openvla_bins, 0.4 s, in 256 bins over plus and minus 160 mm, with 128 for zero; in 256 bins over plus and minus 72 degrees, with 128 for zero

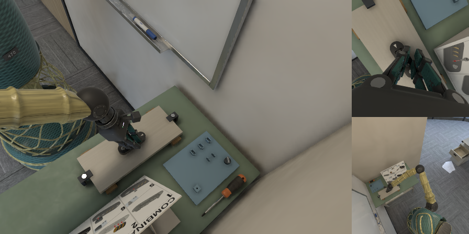R -144 83 774, 29 50 82, -11 86 -49, 14. Base. Camera 1595, 10 -48 -87

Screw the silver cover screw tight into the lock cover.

127 122 131 133 100 78 31 128 128 128
